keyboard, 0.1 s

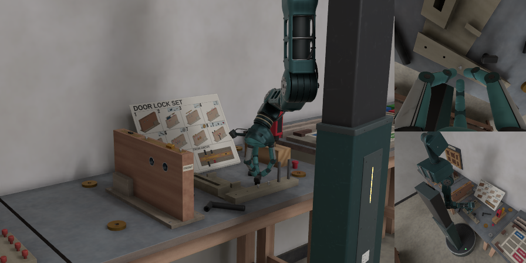R 201 512 1579, -1 100 -1, 78 1 62, 17, tips 0 -17 152, 14 8 152, -14 8 152. Base. Camera 592, 0 23 97, 100 0 0

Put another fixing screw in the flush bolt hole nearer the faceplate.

> a1 f1 s1
